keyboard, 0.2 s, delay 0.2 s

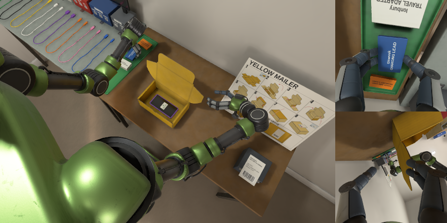R 209 813 405, -81 35 46, -57 -34 -75, 65, tips 0 -42 145, 12 41 147, -12 41 146. L -231 926 768, -1 100 0, -86 0 51, 50, tips 0 33 145, 12 -34 147, -12 -34 146. Base. Camera 1757, -1 93 38, 100 2 0

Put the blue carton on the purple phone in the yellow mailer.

L> d1 r21 s40 k2 e8 j4 x15
